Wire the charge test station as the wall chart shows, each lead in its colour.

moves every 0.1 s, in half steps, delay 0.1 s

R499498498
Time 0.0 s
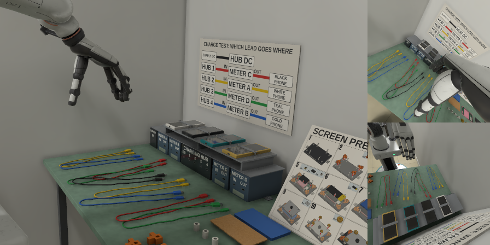C514 R434557544499600500575500567136t521485675i530648677m506649678r482650673l460647646e372484423

B502504500
B507514500
R501500502 B513527500
B518539499
B522547499
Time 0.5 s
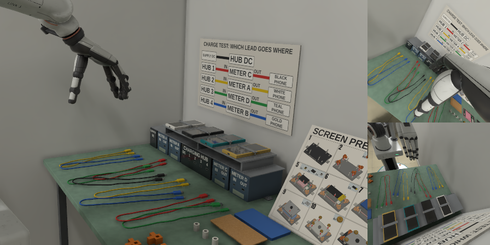C514 R431557553499600501575500567136t521484675i530648677m506649678r482650673l460647646e370484429

B525551500
B525551500
B523548499
B519541499
B514530500
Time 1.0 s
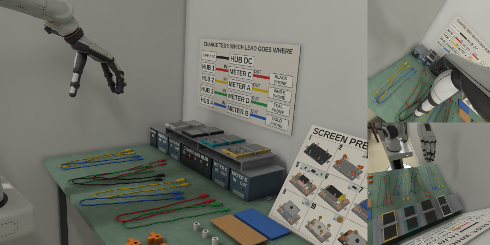C514 R423558582499600500575500566136t521484675i530648677m506649678r482650673l460647646e362484458

B508517500
hold
hold
hold
hold
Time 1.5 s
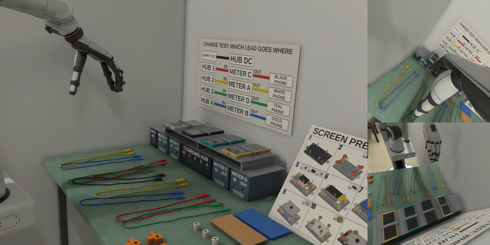C514 R422557588499600500575500566136t521484675i530648677m506649678r482650673l460647646e360484467

hold
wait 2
Rm500499500
Ri498500500m500483501r500491501l500499501
Ri495500500m500438481r500454496l502475509
Ri493500499m502419447r502414462l507431500
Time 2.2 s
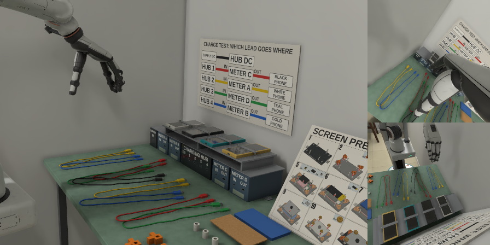C514 R422557588499600500575500566136t521485675i529648677m506638678r482643673l460645647e360484467

Ri494500499m503439436r503424433l510412463
Rm503476454r503461430l507441435
Rr501492460l502480443
Rm501499491r501499487l500500473
Rm500500494r500500497l501500496
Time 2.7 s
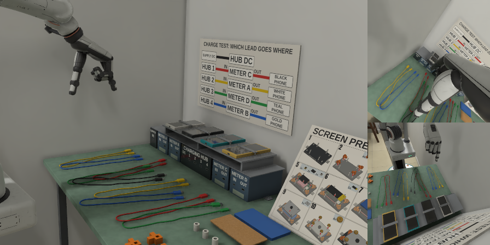C514 R422557588499600500575500566099t521484675i522648676m509562610r486557596l469555588e360484467

R501500498t500501500i500493502r500501498l501500497
R517506485502508499500t500507501i500486502
R537512469504520501500t500512501i500482501r500500499
R547514460505526503500t500515501i500487500
R548516457504526501500t500513500i500488500
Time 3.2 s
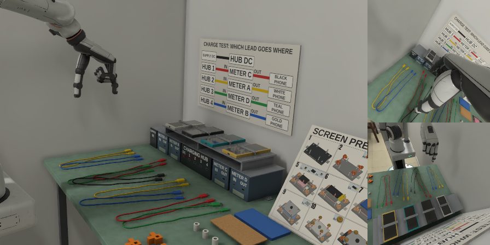C514 R427559584499600502581500559081t522494676i522631678m509562606r486557594l470555585e359484466

R548518457504526499500t500513500i500487500
R549516459502526499500t500513500i500487500
R549516459502526501500t500513500i500487493
R548518457504526499500t500511500i500488486
R546516458504528499500t500509496i502488480
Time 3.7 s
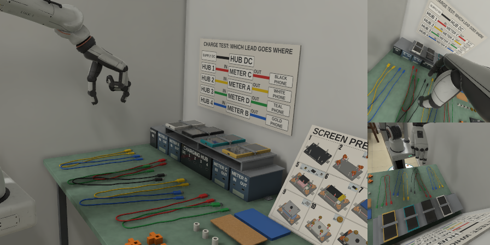C514 R440564573498600507593499537050t522515677i522610674m509562606r486557594l470555585e356484466

R547516460502526499500t500509490i502490486
R549516459502526499500t501510482i502490493
R549518459504528499500i501490499
R547516460504526499500t501506488i501488500
R549518459502526499500t501509495i500495500
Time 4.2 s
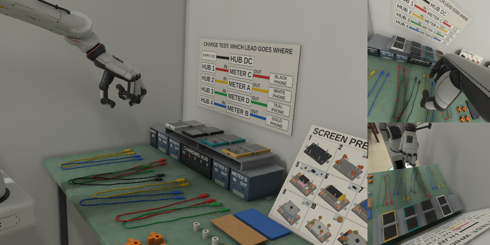C514 R455569561500599512599499510024t523531657i525590657m509562605r486557594l470555585e355484469

R548518457502528499500t501511497i500495500
R547518460502528499500t501509499
R547520460504526499500t501506500
R547522462504526499500t500504500
R546524462502528499500t500501499i501495498m500500499r500500499l500501499
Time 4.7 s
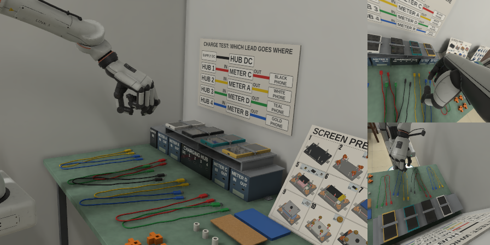C514 R467574552502599516599500488010t524542655i525586657m509562605r486557594l470555585e358483474

R544526465503530497500t500499500i500499500m500500501r501500500
R542532465503532495500t500504500m500500501r500500501
R541536468502532493500t501506498i501496498m500500499r500500499l501500499
R539536470502532493500t500502500i500501500m500501500r499500500l501500501
R539536470503532495500t500501500
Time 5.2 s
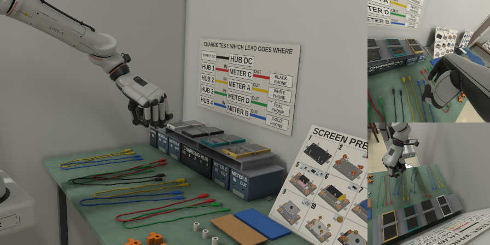C514 R480584542509598518590499457003t525548653i526583656m509562605r486557593l470556584e366483481

R539536470503532495500i499503501m500500501
R539538470503532495500
R540540472503532495500
R540540472503532495500
R540538472503532495500
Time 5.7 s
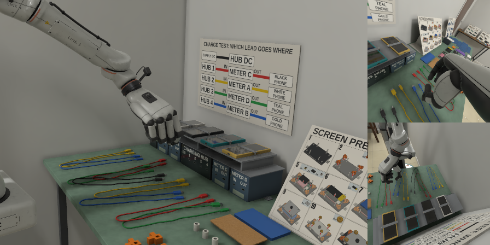C514 R490593535517597518575499434005t525547654i525585657m509562606r486557594l470556585e375483488

R539538470503532495500
R539538470503532495500
R538538471503532495500
R538534473503530495500
R535532476503528495500
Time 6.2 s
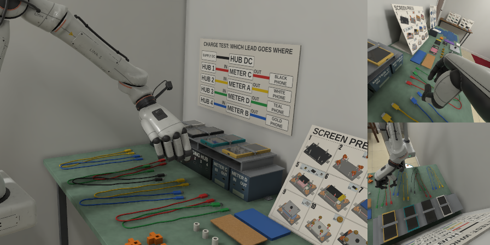C514 R502604527525596515552500415005t525547654i525585657m509562606r486557594l470556585e389487496

R520520484503518497500
R506508492
hold
R498498499498500499500
hold
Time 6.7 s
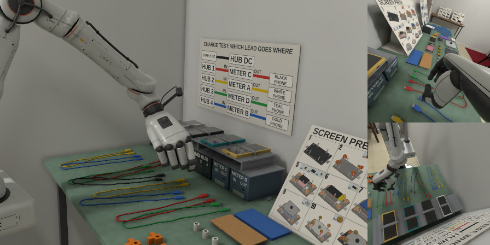C514 R506608524528595513542500409005t525547654i525585657m509562606r486557594l470556585e396490499

R498498501
hold
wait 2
R498496499
hold
hold
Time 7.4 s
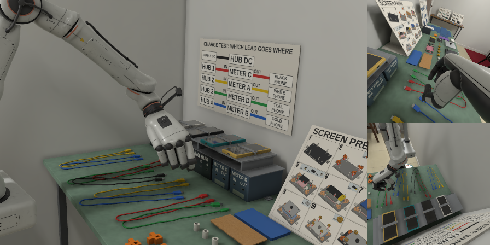C514 R506607524528595513542500409005t525547654i525585657m509562606r486557594l470556585e396490499

hold
R515514508502492501500t500498500i500503500
R530532517502486501500
R527556513500490500500
R512572507
R505572505
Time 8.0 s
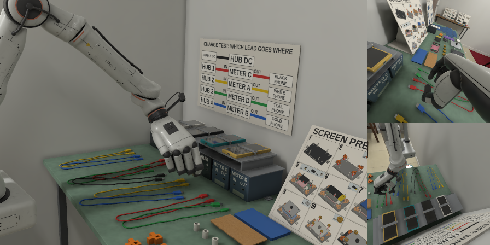C514 R511615527526595515548501413008t524546654i525588657m509562606r486557594l470556585e402493502

R503558503
R500532500
R498510499
hold
hold
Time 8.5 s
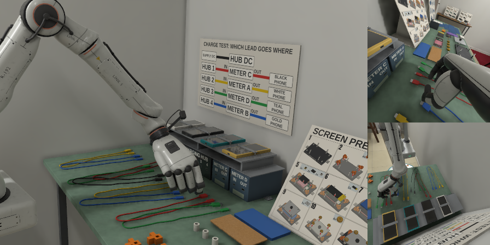C514 R512628527527595515548500413008t524546654i525588657m509562606r486557594l470556585e408498506

R515502510
R531506522
R532512524
R524512518
R513514509
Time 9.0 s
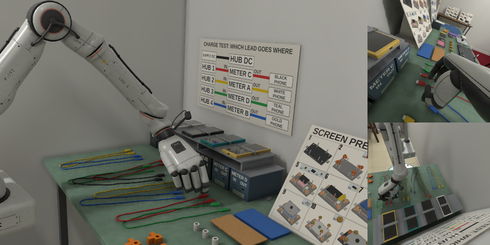C514 R517629531526595515549500413008t524546654i525588657m509562606r486557594l470556585e412501508

R502514501
R499510498
R498502499
hold
hold
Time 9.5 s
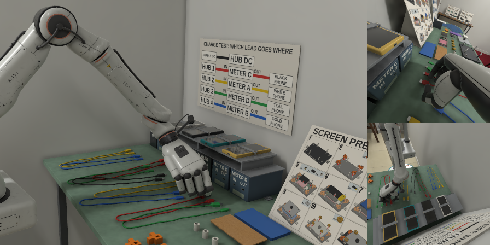C514 R519632532527595515548500413008t524546654i525588657m509562606r486557594l470556585e415503510

hold
R499500498
R499502498
hold
R500502500
hold
R498502501
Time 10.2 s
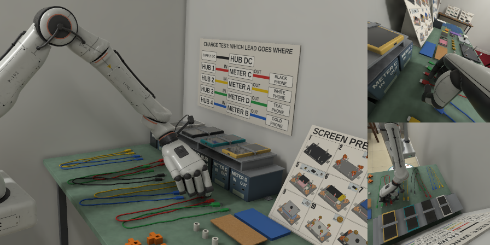C514 R519633532527595515548500413008t524546654i525588657m509562606r486557594l470556585e415504510

hold
R498502499
hold
R499502498
hold
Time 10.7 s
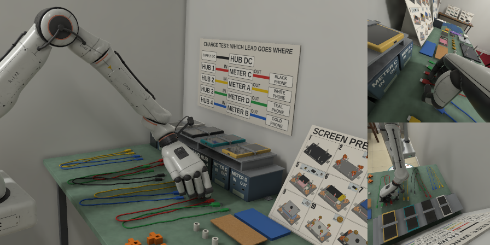C514 R519634532527595515548500413008t524546654i525588657m509562606r486557594l470556585e416504510

R499502498
hold
R498502501
R498502501
R498502499
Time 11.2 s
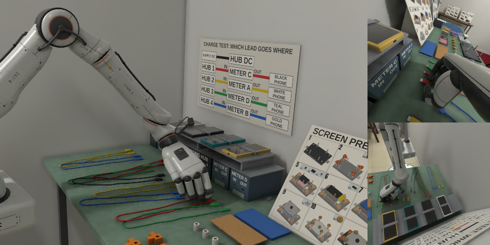C514 R519635532527595515548500413008t524546654i525588657m509562606r486557594l470556585e416504510

R499502498
R499502498
R498502499
R498498499
hold
Ri499500500
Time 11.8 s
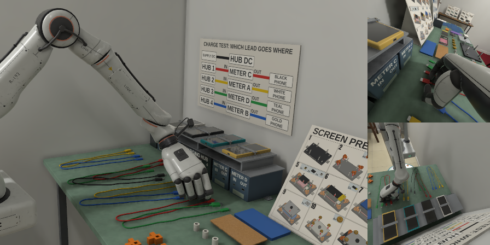C514 R519635532527595515548500413008t524545654i525588656m509562606r486557594l470556585e416505511

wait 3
R499494498500502500500
R499492498
R497492503
R495496505500498500500
R497500503
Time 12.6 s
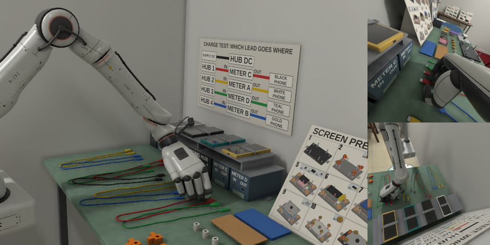C514 R518634533527595515548500412008t524545654i525588656m509562605r486557594l470556585e416504511

R498504501500498500500
hold
hold
hold
Rt500505500i501495500
hold
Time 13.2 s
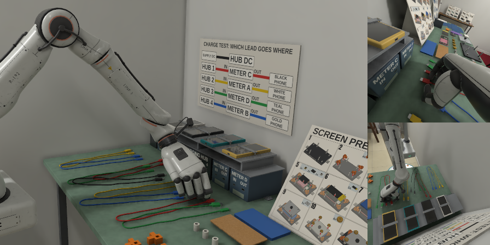C514 R518635533526595515549500413008t524545654i525588656m509562605r486557594l470556585e416504511

hold
Rt500503500i500495500
Ri500495500
Rt500502500i500499500
Rt501504498i501494497m500500498r500500498l500500498
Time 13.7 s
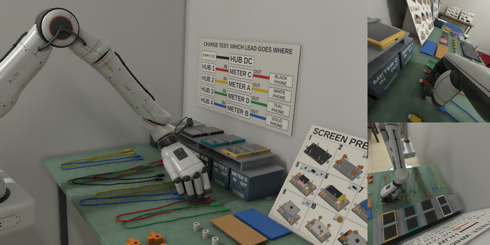C514 R518635533527595515549500413000t524551655i526582657m509562605r486557594l470556585e416504511

Rt501511494i502488493m500500495r500500496l500500496
Rt502516491i503483490r500500496l501500496
Rt502515492i503485491m500500495r500500496l501501496
R498494499t502512494i503487493m500500495r500500496l501501496
R497484497t501508496i502491496r500501496
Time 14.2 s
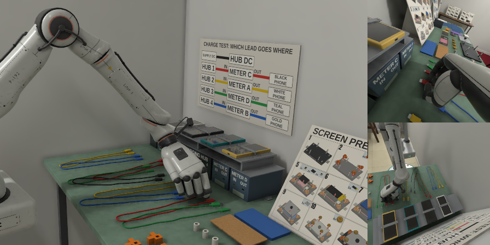C514 R518635533526595515549500413000t524551655i526582657m509562598r486557588l470557579e416504511

R495472497m500500496r500501496l500501497
R495466495m500500496r500501496l500501497
R495474497m500500496r500501496l500501497
R498486499m500500496r500501496l500501497
hold
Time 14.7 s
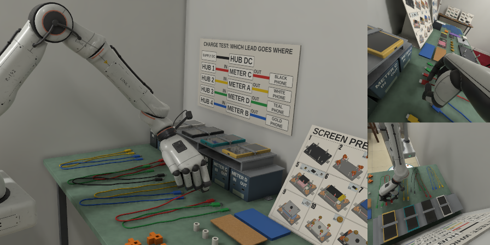C514 R517629533527595515549500413000t524550655i526581657m509562592r486558583l469558575e413501509

Rm500502498r500502498l500501498
hold
R503486503
R512466513m500501499r499502499
R526460526500502500500t501510495i501491495
R538472539500506500500t501509496i501491496
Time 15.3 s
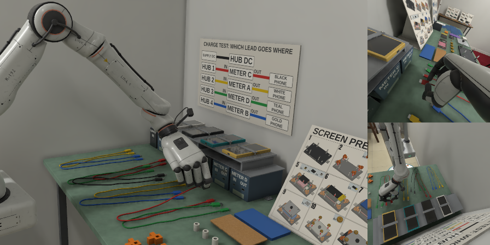C514 R519625534527595515549500413001t524550655i526581657m509564590r486560580l469559572e412501509

R544492546500506500500t502511495i502490495
R540512541499504498500t502512494i502488494
R531522529t502514493i502486492
R524518518t502516492i503485491
R517508510t503518491i504483490
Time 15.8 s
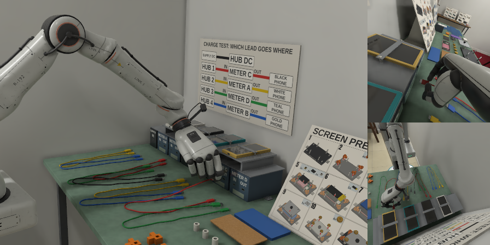C514 R529625545527595513545500411001t524550655i526581657m509564589r486561579l469560572e419509515

Rt502517491i503484491
R500500500502500499500t501515493i501485492
Rt501510495i499489494m500500499r500501498l500500499
R499498498t502508496i502491495r500501499
hold
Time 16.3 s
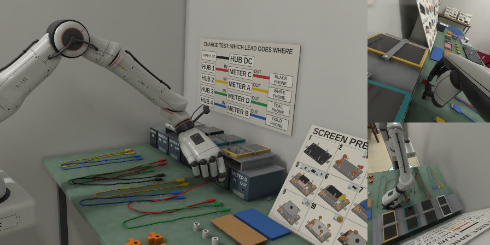C514 R531626546527595514546500411001t524551655i526581657m509564589r486561579l468560572e421512516

Rl501500501
hold
hold
R498498499500488500500
R498496499500478500500
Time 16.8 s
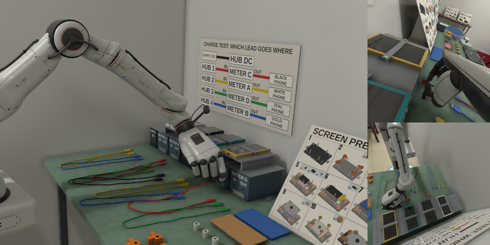C514 R532626546527595515547500412001t525550655i526581657m509564588r486562579l468560572e421511516

R498496499500484500500t501510495m500500501r500499500
Rt501512494i502489494
Rt501513493i502487493
R499498498t500509495i501491495r500501499
Ri501492496
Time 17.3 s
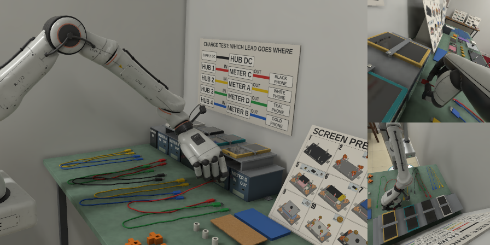C514 R531626546526595517555500416001t525550655i526581657m509564589r486561579l469560572e419509514

R500498500
Rt501509496r499500500
R502498501
R507498502
R507498504
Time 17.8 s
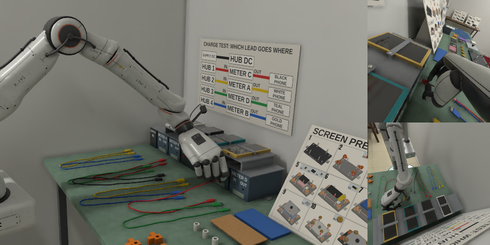C514 R532626547525595517555500416001t524550655i526581657m509564589r485562579l468560572e420510515

R505496505
R506496507t502510495i502491495
R508496508t502512494i502489494
Rt503513493i502487493
Rt504515493i503485492
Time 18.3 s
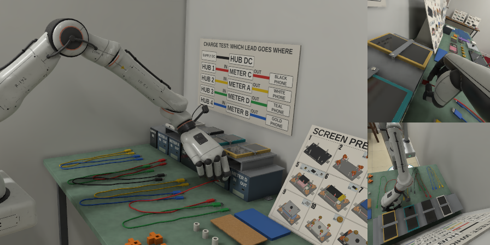C514 R533626547525595517555500416001t523550655i526582657m509564589r485562579l468560572e421511515

Rt505517491i504483490
Rt505519490i504482489
hold
Ri500481489
Rt504517491
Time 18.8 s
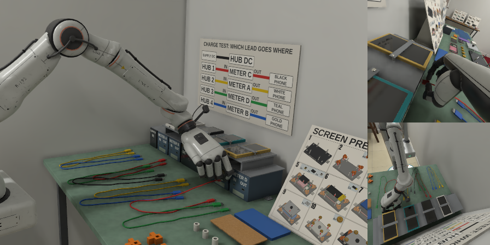C514 R534626547526595517554500416000t523552654i530582658m509564589r485562579l468560572e421511515

hold
hold
R499498502t503510495i498487493
R500498500t500502499i499498499
Rt500499500i500501500l500500501
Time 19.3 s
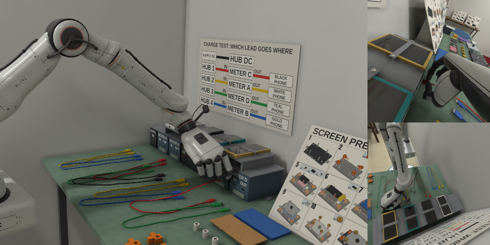C514 R534626547526595517555500416000t523552654i530581658m509564589r485562579l468560572e421511515

R498498499t501498500i501502500l500500501
R489500497500508500500t500497500i501503500l501500500
R479504493500516500500t500497500i499504500m500499503r500499502l501499502
R478506494501518498500t500498500i497503499m500498509r501497505l501498504
R479504493499516498500t501499500i496501499m500497511r501497509l501497508
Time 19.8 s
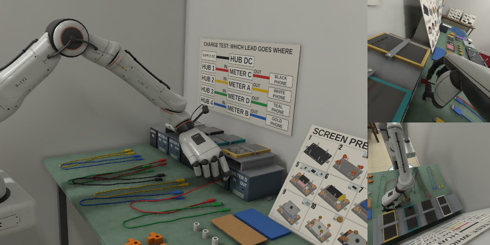C514 R531627547527595515548500412004t523549654i530585658m509564591r485561581l468559574e421511516

R486502496500510500500m500499510r500499506l501499505
R495500497i498500500m499500507r500500505l500501504
Rt500500501r500500503l501500502
Ri499500500m500500503r500500503l500500502
Rr500500503l501500502
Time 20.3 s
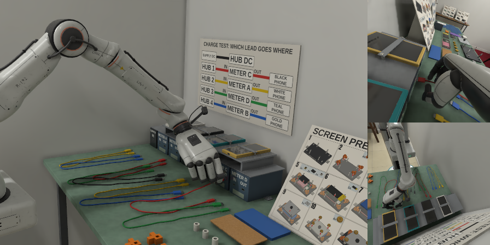C514 R529627546528595514543500410005t524548655i526586657m509562604r486559590l469557581e420511517

Rr500499502l500500502
R499498496r500499502
R500500494498502501500t500501500i500498500r500499502l501498502
Rt500505500i500495500
Ri500495500
Rt500504500i500494500
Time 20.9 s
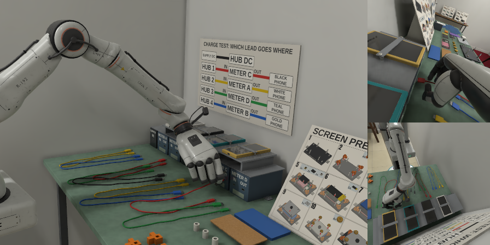C514 R530628545528595513542500409000t524551655i525583657m509562605r486557594l470555585e421512517

R499498498t500503500i501494500
Rt500503500i501494500
Rt500504499i501494499
Rt500504500i500494499
Rt500504500i500494499
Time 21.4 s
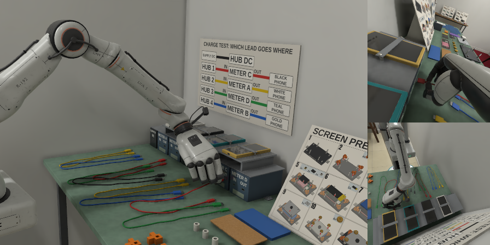C514 R530628545528595513542500409000t524556655i526575657m509561605r486557594l470555585e421512517

Rt500504500
Rt500505499i501496498
Rt501503498
Rt501509495i502490494m500500497r500500497l500501498
Rt502514492i503485490m500499495r500500496l501500496
R502498501t503518490i504482488r500500496l501501496
R505498505m500500495r500500496l501501496
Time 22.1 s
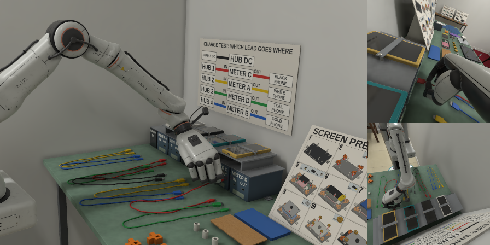C514 R530628545528595513542500409000t524558655i527574658m509561601r486557591l470556582e421512517

R508498506m500500495r500500496l501501496
R507496510t503517490r500500496
R507494510m500500496r500501496l500501497
Rm500500496r500501496l500501497
Rm500500496r499501496l500501497
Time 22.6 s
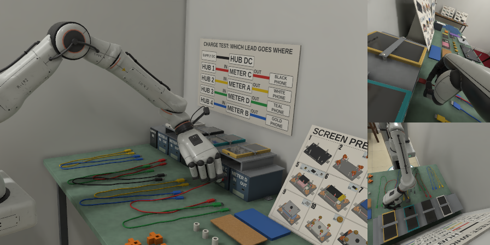C514 R530628546528595512542500409000t524558655i526574658m510561595r486558585l470557576e421513518

Rm500501496r499501496l500501497
hold
R508496508m500502498r500502498l500501498
R509494510
R511494511r500502499
